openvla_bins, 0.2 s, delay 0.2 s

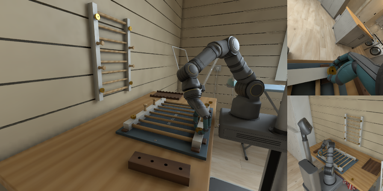R 205 125 523, -4 93 36, 30 36 -89, 19, tips 12 23 104, 21 55 106, 6 54 105. Base. Camera 309, 0 -97 -24

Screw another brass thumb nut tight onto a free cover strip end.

129 127 127 129 206 148 12 128 127 129 128 128 128 128 129 129 128 128 128
